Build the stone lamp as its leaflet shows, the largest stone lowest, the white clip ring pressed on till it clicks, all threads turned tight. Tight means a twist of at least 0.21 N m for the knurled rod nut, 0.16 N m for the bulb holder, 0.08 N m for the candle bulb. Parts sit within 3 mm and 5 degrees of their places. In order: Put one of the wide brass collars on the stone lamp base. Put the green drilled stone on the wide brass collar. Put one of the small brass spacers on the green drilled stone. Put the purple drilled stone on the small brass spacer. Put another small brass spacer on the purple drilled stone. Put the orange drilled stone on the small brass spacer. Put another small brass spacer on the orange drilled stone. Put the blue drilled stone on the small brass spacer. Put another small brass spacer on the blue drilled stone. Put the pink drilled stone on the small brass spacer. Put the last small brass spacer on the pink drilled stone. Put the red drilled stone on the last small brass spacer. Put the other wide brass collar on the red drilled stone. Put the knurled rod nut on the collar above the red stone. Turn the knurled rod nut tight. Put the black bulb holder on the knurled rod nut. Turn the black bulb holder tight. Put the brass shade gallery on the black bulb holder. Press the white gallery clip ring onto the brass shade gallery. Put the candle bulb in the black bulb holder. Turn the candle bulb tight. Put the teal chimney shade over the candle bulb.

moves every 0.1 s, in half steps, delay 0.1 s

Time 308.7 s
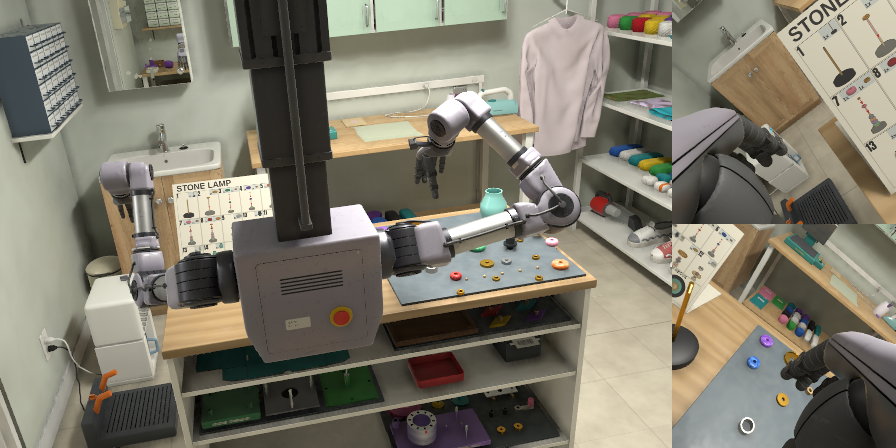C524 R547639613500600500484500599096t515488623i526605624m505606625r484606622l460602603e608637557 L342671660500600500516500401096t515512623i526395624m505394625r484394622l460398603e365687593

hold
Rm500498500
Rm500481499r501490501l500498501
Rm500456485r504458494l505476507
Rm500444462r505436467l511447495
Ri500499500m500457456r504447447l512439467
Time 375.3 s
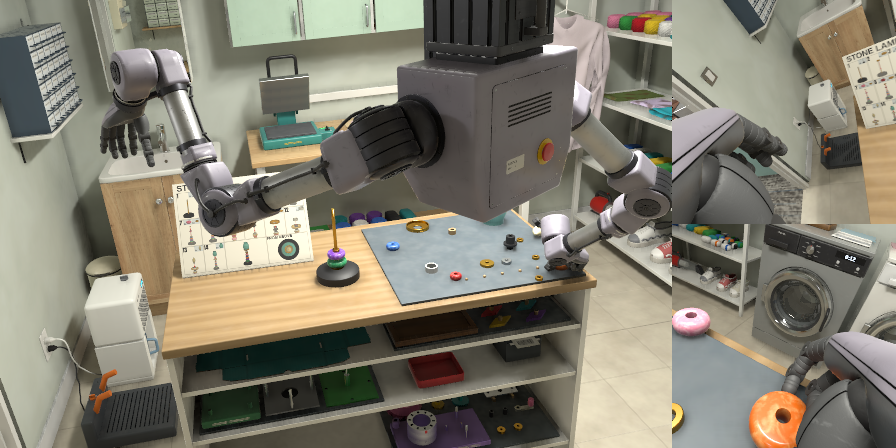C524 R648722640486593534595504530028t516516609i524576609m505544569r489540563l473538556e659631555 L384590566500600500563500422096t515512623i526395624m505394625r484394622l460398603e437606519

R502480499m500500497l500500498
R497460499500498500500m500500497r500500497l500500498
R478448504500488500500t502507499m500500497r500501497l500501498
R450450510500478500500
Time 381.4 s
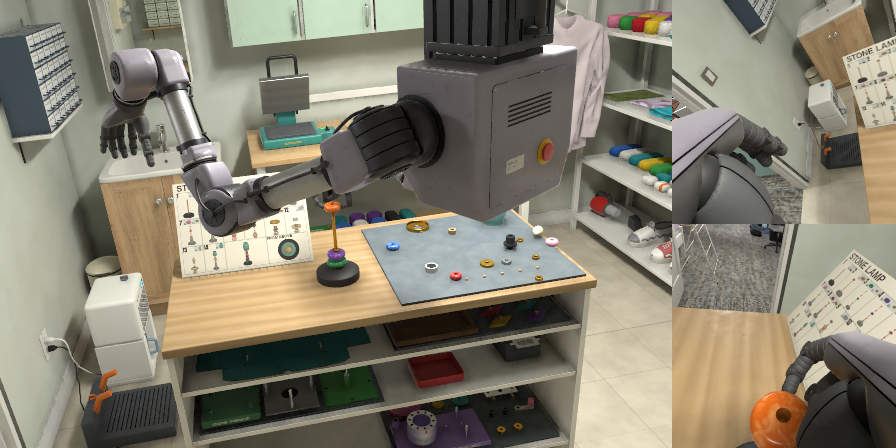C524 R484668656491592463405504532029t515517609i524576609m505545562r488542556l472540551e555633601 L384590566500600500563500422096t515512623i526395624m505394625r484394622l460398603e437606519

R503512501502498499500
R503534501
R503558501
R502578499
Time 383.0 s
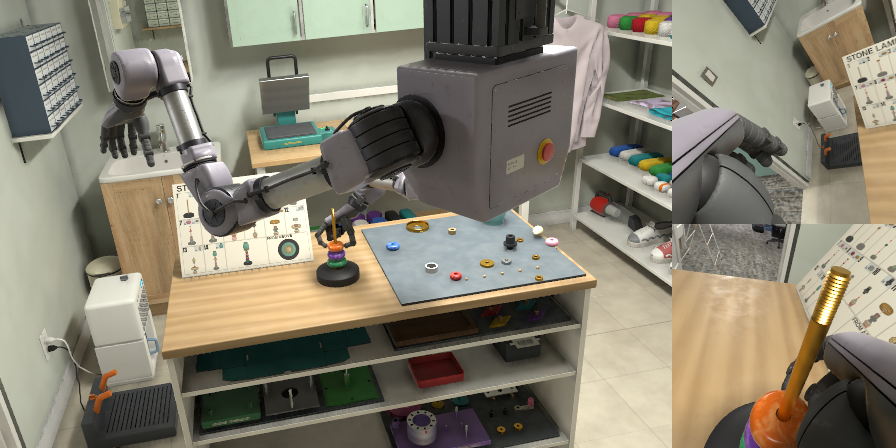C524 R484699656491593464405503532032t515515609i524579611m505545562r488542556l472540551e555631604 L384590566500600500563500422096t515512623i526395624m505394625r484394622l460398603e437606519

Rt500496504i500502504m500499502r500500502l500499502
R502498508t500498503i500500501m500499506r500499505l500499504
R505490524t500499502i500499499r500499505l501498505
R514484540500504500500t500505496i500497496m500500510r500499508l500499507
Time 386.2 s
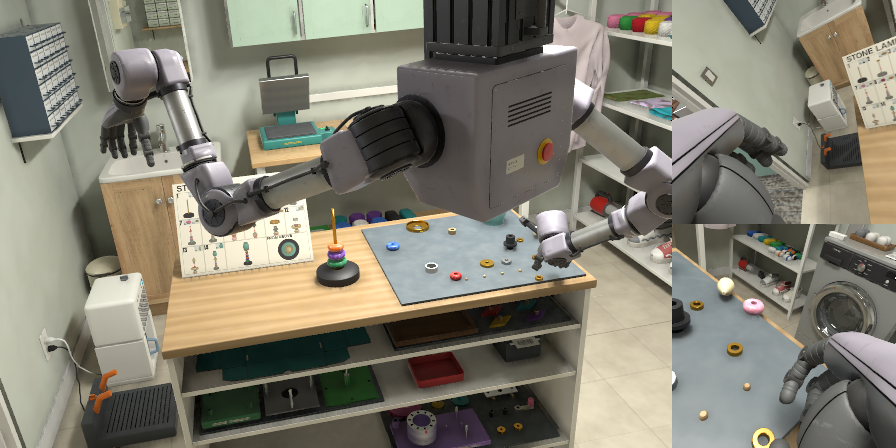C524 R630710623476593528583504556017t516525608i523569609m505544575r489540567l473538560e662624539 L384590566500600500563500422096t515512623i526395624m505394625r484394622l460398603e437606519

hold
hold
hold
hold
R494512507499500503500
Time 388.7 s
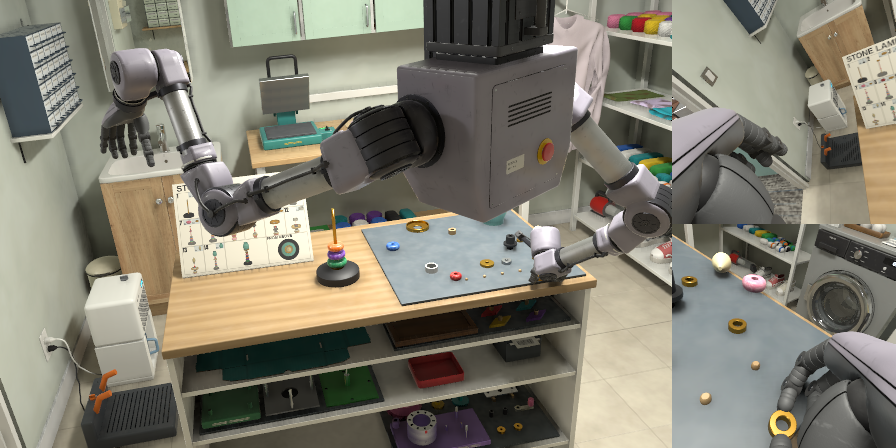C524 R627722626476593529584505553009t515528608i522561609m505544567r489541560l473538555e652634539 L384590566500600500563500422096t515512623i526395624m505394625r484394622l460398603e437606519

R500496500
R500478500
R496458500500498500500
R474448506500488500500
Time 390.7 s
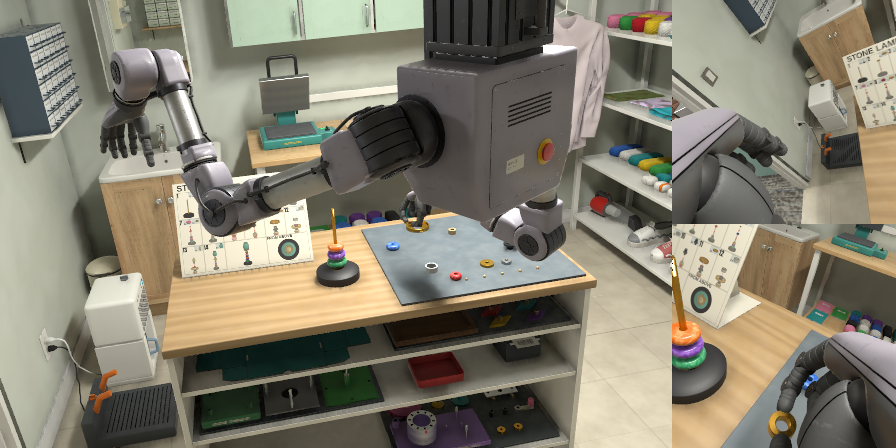C524 R535679646468593481461506592009t516528608i522560610m505544567r488542559l473539554e603657564 L384590566500600500563500422096t515512623i526395624m505394625r484394622l460398603e437606519

R379454530500448500500
R377454529498446501500
R377454529500446500500
R380456527500450500500
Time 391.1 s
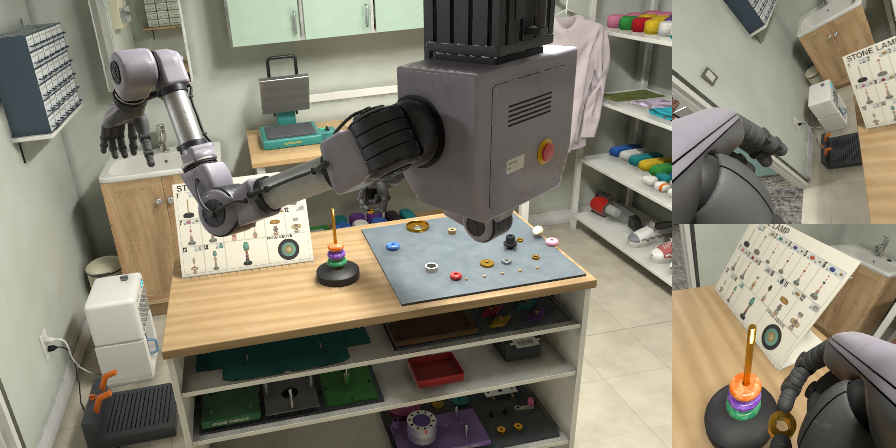C524 R508670652478593469428506569009t516528608i522560610m505544567r488542559l473539554e578652582 L384590566500600500563500422096t515512623i526395624m505394625r484394622l460398603e437606519

R386458525500452500500
R414470520500460500500
R442488512500470500500
R465512501500484500500
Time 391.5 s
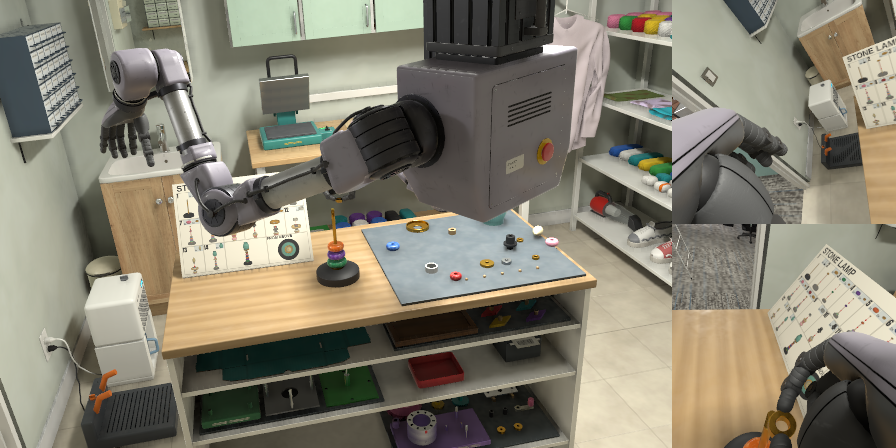C524 R488662657490593464409507542009t516528608i522560610m505544567r488542559l473539554e558637598 L384590566500600500563500422096t515512623i526395624m505394625r484394622l460398603e437606519

R476524496
R489520496
hold
hold
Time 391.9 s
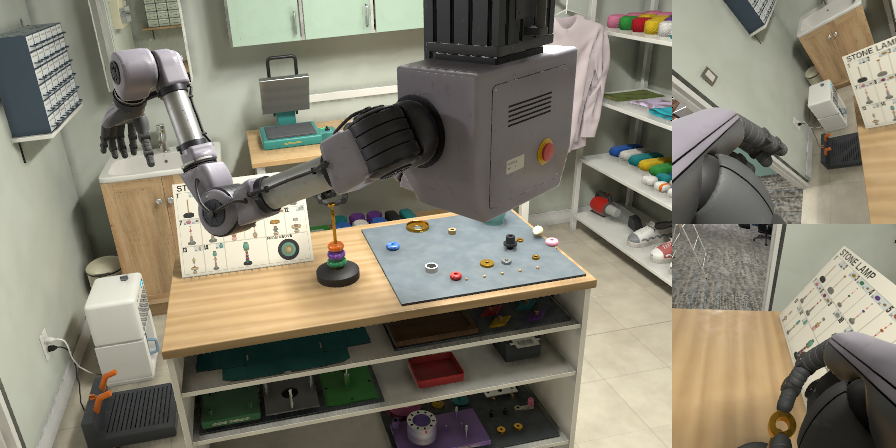C524 R483665656492593463408507538009t516528608i522560610m505544567r488542559l473539554e553633600 L384590566500600500563500422096t515512623i526395624m505394625r484394622l460398603e437606519

hold
R502504499503502501500
R501508497504502503500
R501512497
R500510500
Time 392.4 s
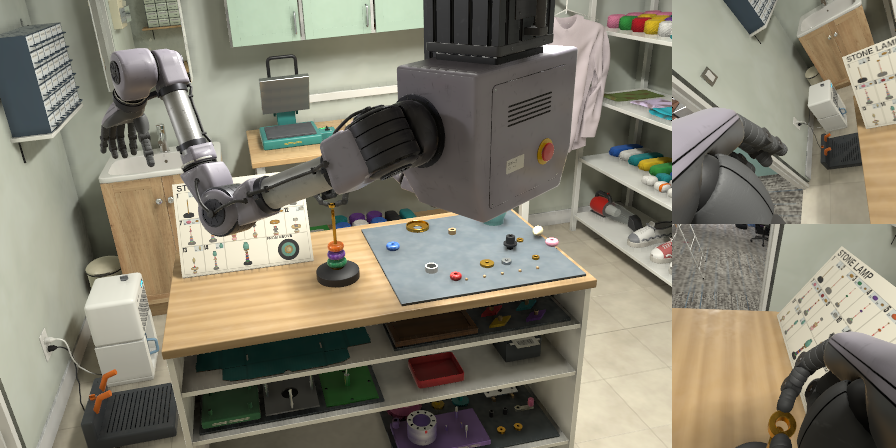C524 R483666656490593465408505539009t516528608i522560610m505544567r488542559l473539554e554634599 L384590566500600500563500422096t515512623i526395624m505394625r484394622l460398603e437606519

R501510502
R500508500
R500506500
R500502500
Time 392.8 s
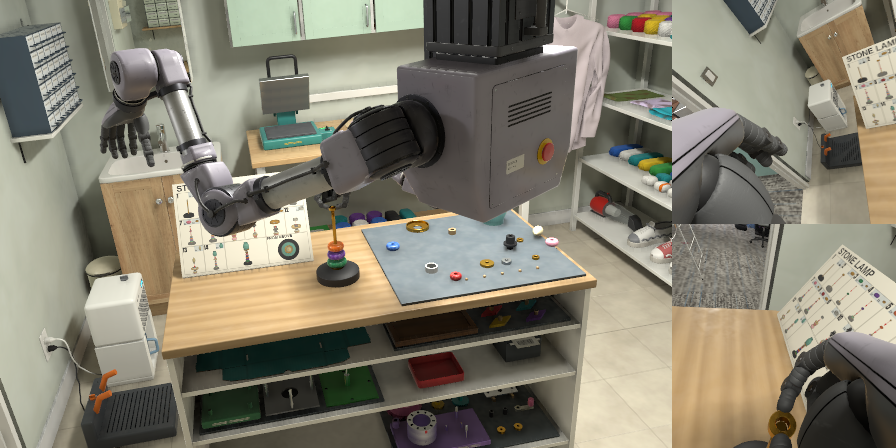C524 R483668656490593465408505539009t516528608i522560610m505544567r488542559l473539554e554635599 L384590566500600500563500422096t515512623i526395624m505394625r484394622l460398603e437606519

hold
hold
R500504500498498501500
R500512500497498499500
R501540502
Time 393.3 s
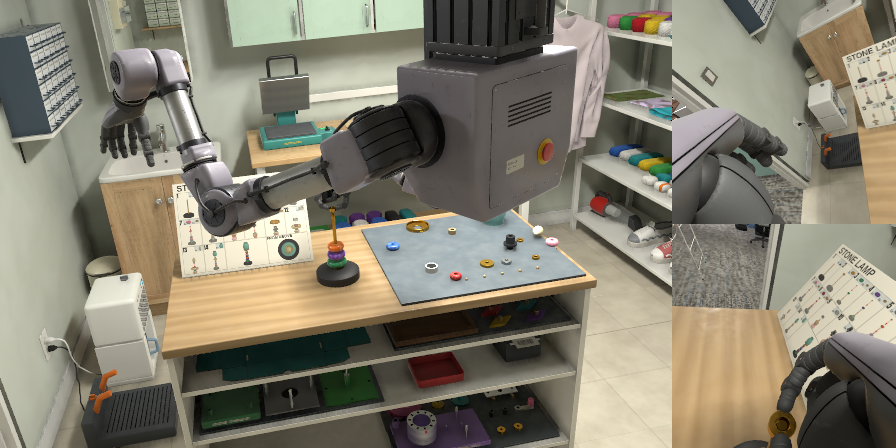C524 R483669656490593464408505538009t516528608i522560610m505544567r488542559l473539554e555635599 L384590566500600500563500422096t515512623i526395624m505394625r484394622l460398603e437606519

R500570500
R502594499
R500598500
R501578502501500502500
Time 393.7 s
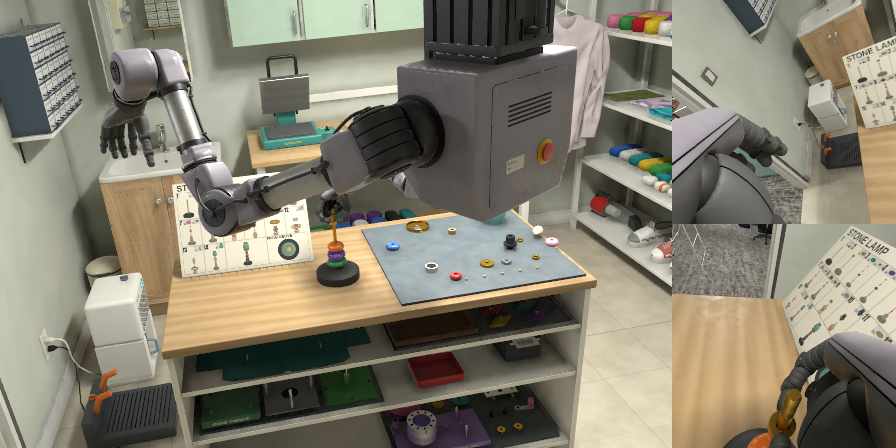C524 R484682656491593463408506538009t516528608i522560610m505544567r488542559l473539554e555635599 L384590566500600500563500422096t515512623i526395624m505394625r484394622l460398603e437606519

R501554502t500502500i500497499
R501532502t500501500i500499500
R500512500t500499500i500501500
hold
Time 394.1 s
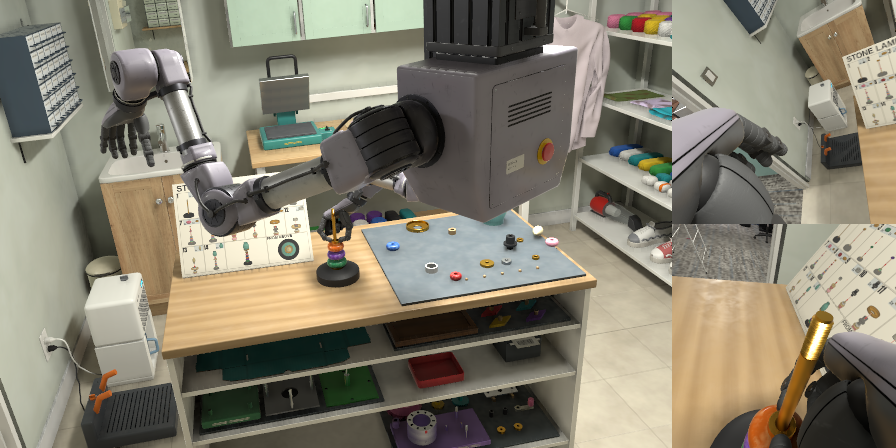C524 R484695656490592463408505538009t515528609i522560610m505544567r488542559l473539554e555634601 L384590566500600500563500422096t515512623i526395624m505394625r484394622l460398603e437606519

Rt500499500
Rt500499500i500501500
Rt500496500i500503500
Ri500505500
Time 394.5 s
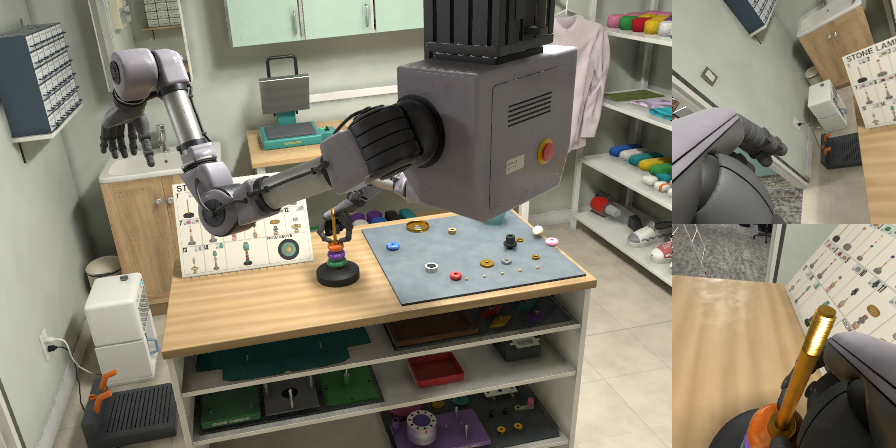C524 R484695656490593464408505538011t515527608i522562610m505544567r488542559l473539554e555634601 L384590566500600500563500422096t515512623i526395624m505394625r484394622l460398603e437606519

Ri500505500m500500502r500499502l500500501
R502498504t500501500m500500504r500499504l500499503
R506490522m500500506r500499505l500499504
R514486540500502500500t500499500i500503500m500500505r500499505l500499504
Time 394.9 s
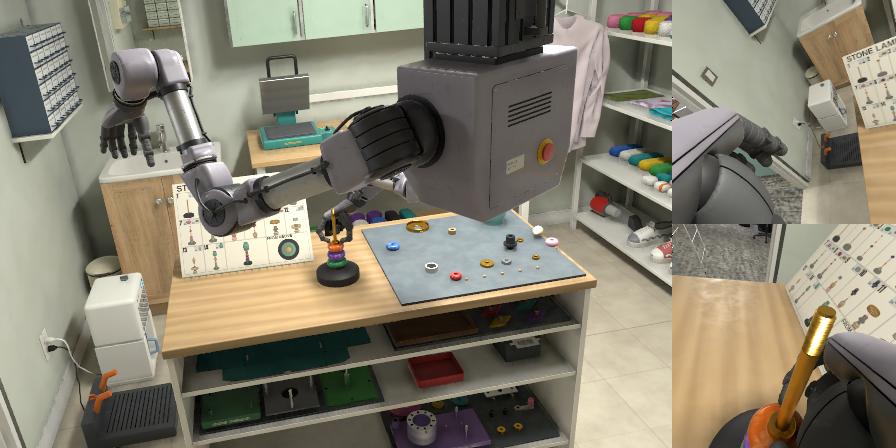C524 R484695656490593464408505538017t515523608i523567610m505544568r488541560l473538555e555634601 L384590566500600500563500422096t515512623i526395624m505394625r484394622l460398603e437606519

R529488553500510500500t500494501i501506500
R551500558500522500500t500491501i501509499m500500502
R576516559500538500500t500490503i501510503r500500501l500500501
R594530560500548500500
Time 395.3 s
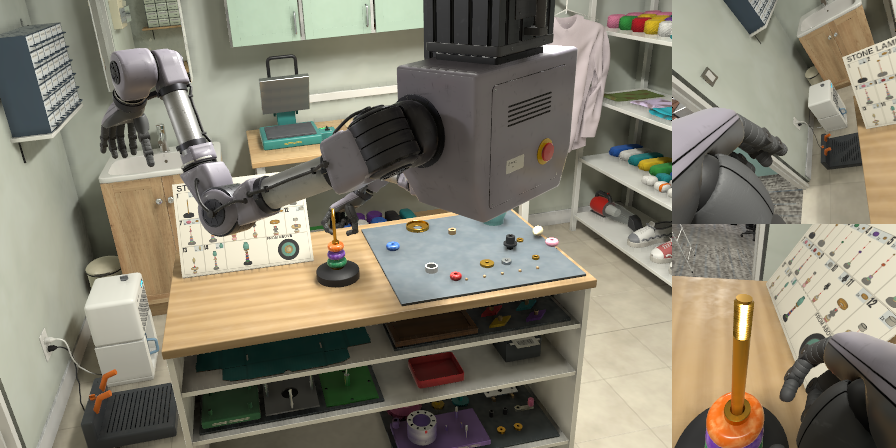C524 R490693667487593464411505545024t515519609i523573610m505543573r489540565l473537559e559632607 L384590566500600500563500422096t515512623i526395624m505394625r484394622l460398603e437606519

R602538558501552502500
R603536560503554501500
R602536558502554499500
R598534558500552500500
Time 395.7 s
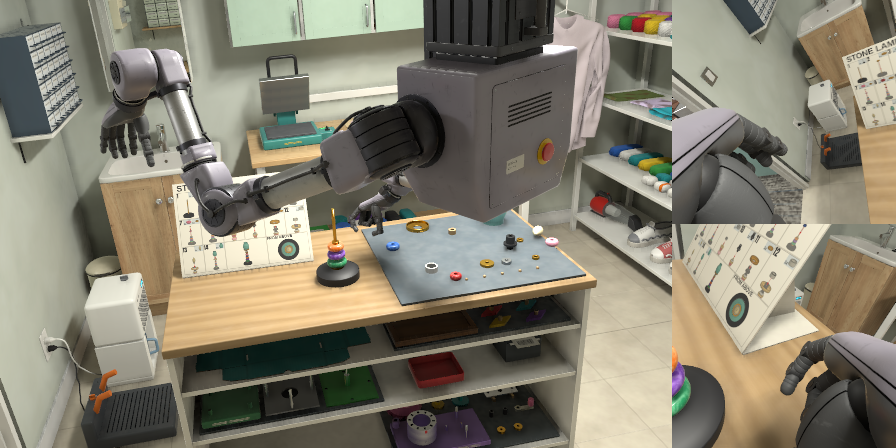C524 R510700680475593472434505575034t515513611i524580613m505543574r489540566l473537560e574641605 L384590566500600500562500422096t515512623i526395624m505394625r484394622l460398603e437606519

R592532554501550502500
R582530548503544501500
R557522533502530499500
R536514521502520499500
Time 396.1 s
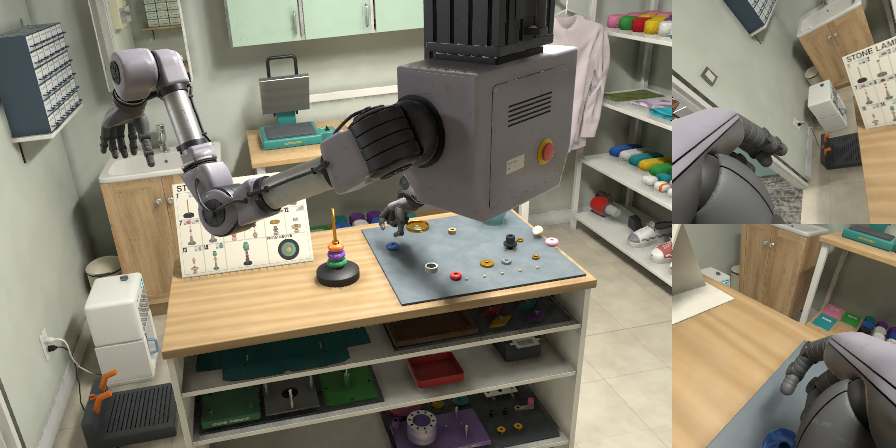C524 R530707692466592483464504593034t515513611i524580613m505543574r489540566l473537560e585643604 L384590566500600500563500422096t515512623i526395624m505394625r484394622l460398603e437606519

R516506510
hold
hold
hold
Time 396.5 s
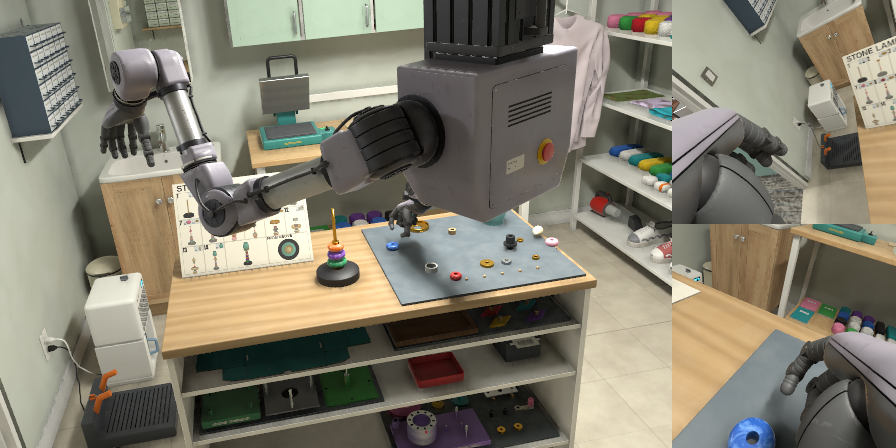C524 R534709695465593486472504596034t515513611i524580613m505543574r489540566l473537560e587644604 L384590566500600500563500422096t515512623i526395624m505394625r484394622l460398603e437606519

hold
R491512495
R482526491499502498500
R480536490
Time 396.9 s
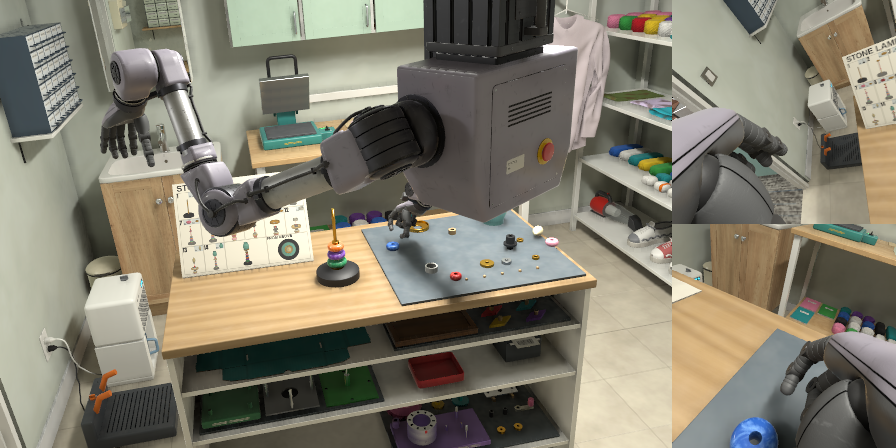C524 R533711694465593486472504596034t515513611i524580613m505543574r489540566l473537560e586643604 L384590566500600500563500422096t515512623i526395624m505394625r484394622l460398603e437606519

R482540491
R491538495
R495534498t500502498i500498498
R497522499t500505497i500495497
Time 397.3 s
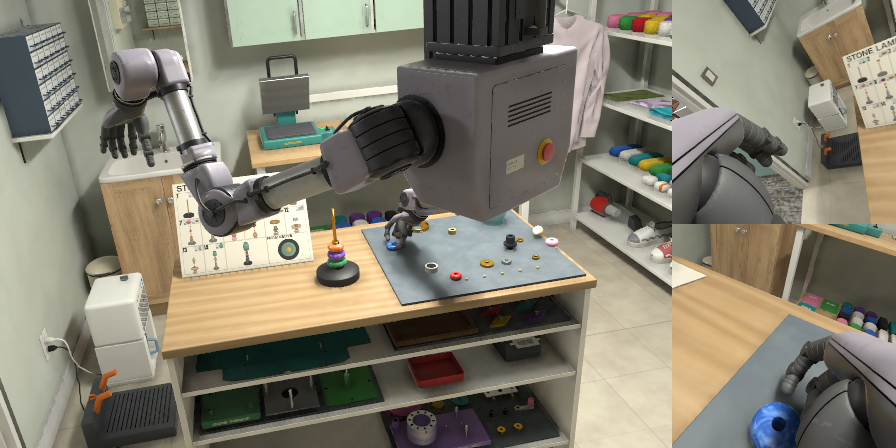C524 R530719693465593486473504596034t515513611i524580613m505543574r489540566l473537560e580642605 L384590566500600500563500422096t515512623i526395624m505394625r484394622l460398603e437606519

R497512499t500505497
R500508500t500504498i500496498
R501506502t500504499i500497499
Rt500502500i499495500
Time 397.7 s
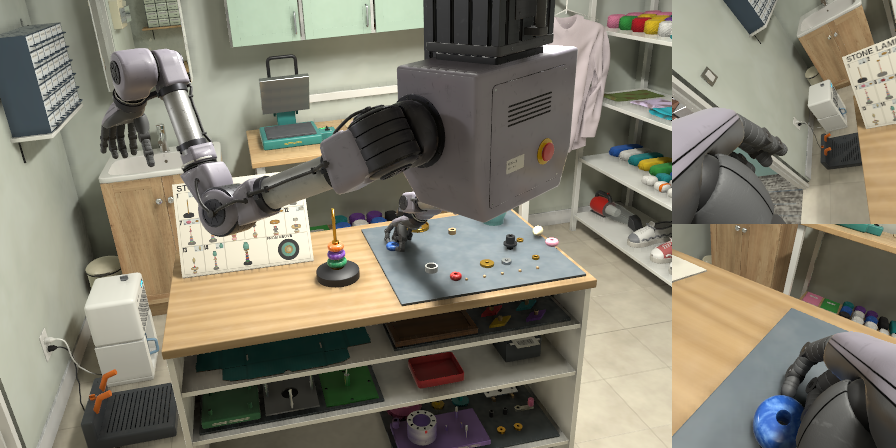C524 R530721693465593486473504596027t515517608i523575610m505543573r489540566l473537560e578640607 L384590566500600500563500422096t515512623i526395624m505394625r484394622l460398603e437606519

Ri500495500
Rt500503500i500499500
R501504497t500506499i500497498m500500499r500500499l500500499
R501500497t501509498i500495497m500500497r500500497l500500497
R501484497
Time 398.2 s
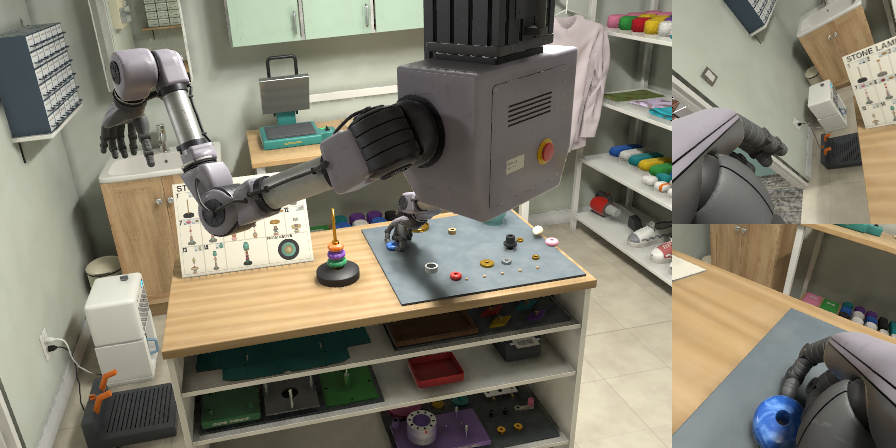C524 R530721693465593487473504596025t515518608i523573610m505544573r489540565l473537559e578639607 L384590566500600500563500422096t515512623i526395624m505394625r484394622l460398603e437606519

R496460497m500500497r500500497
R481436489500494500500t501504500i500496499m500500497r500500497l500500498
R463422473500488500500m500500497l500500498
R443418458498484501500m500500497r500500497l500500498
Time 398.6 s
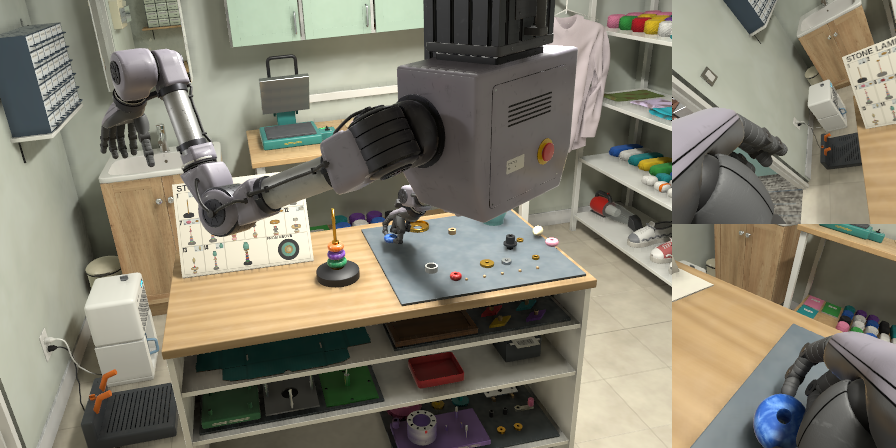C524 R527712691466593486471504595024t515519608i523573609m505543569r489540561l473537556e581643603 L384590566500600500563500422096t515512623i526395624m505394625r484394622l460398603e437606519

R430414449498480501500t500506499i499494499m500500497r500501497l500500498
R424414447498476501500m500500497l500501498
R424414445498474501500t500507498i499493498r500501498l500501498
R424414447498466501500t501508498m500501498r500501498l500501498
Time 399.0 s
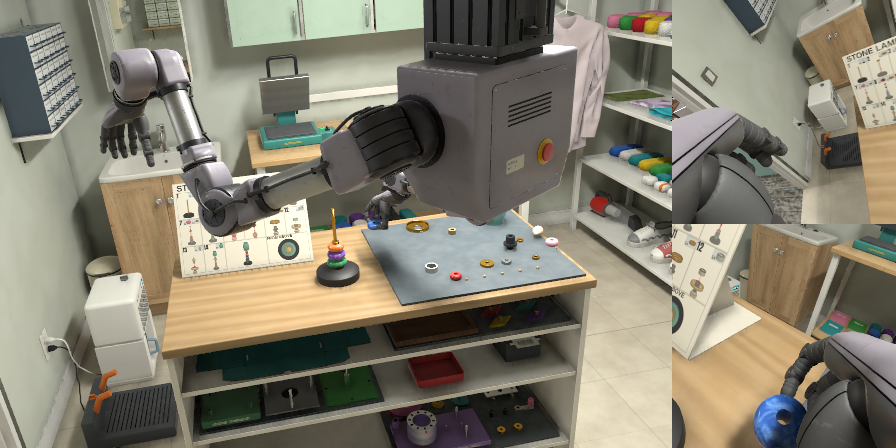C524 R513694680468593480457504590024t515519609i523573610m505543565r488541558l473538553e578646596 L384590566500600500563500422096t515512623i526395624m505394625r484394622l460398603e437606519

R425416449498456501500m500501498
R426418451499446503500r500501499l500501499
R427420453499440503500t502507499m500501499r500501499l500501499
R430422453496438502500
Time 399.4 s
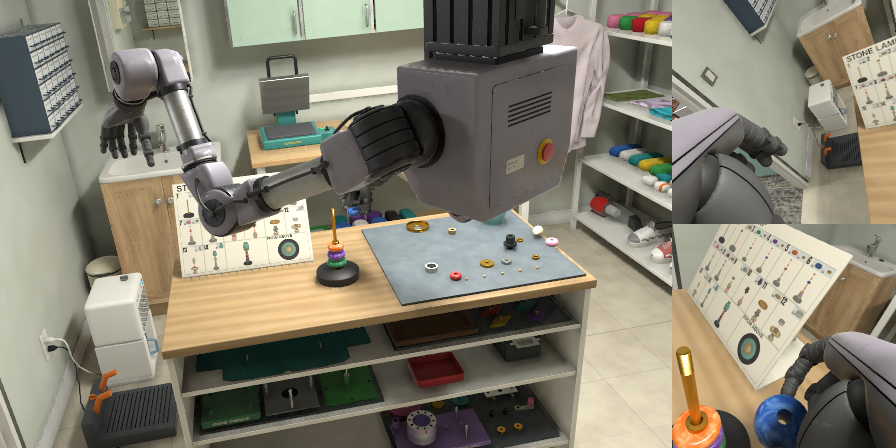C524 R498677669476593471430504572024t514520608i523573610m505544563r488542556l473539552e569644596 L384590566500600500563500422096t515512623i526395624m505394625r484394622l460398603e437606519

R430422453496438502500
R445442462498448501500
R462466471498460501500
R476496478498478501500
